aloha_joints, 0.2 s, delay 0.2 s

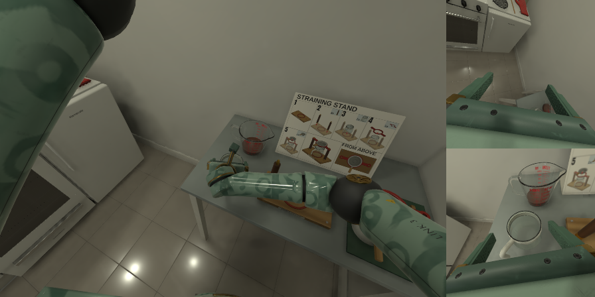R joints 63 4 -98 80 33 -92 -55, 544 26 153, 80 -4 -60, -4 -100 1, 110. L joints 122 -23 64 138 50 125 -108, 309 456 572, 68 28 -67, 64 -67 37, 110. Torso joints 408. Base. Head 6 47. Camera 123 8 684, 68 7 -73, 10 -100 0
[2.122, -0.394, 1.110, 2.407, 0.865, 2.175, -1.890, 1.00, 1.101, 0.069, -1.712, 1.388, 0.580, -1.608, -0.958, 1.00, 0.408, 0.000, 0.000, 0.000, 0.099, 0.820]

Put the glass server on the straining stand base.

[2.123, -0.394, 1.110, 2.407, 0.865, 2.175, -1.890, 1.00, 1.097, 0.020, -1.751, 1.199, 0.507, -1.443, -0.980, 1.00, 0.408, 0.000, 0.000, 0.001, 0.100, 0.820]
